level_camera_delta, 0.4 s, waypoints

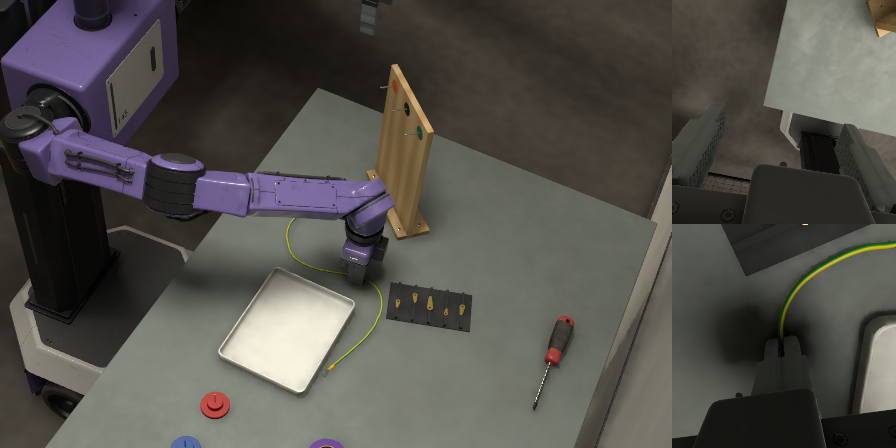R 159 1528 1134, 0 100 0, -32 0 -95, 3. L 181 1266 1581, 0 100 0, -38 0 -93, 94. Base. Camera 1541, 6 77 63, 100 -8 0

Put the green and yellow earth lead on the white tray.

R489342489500471500497 L500500500 B500500500
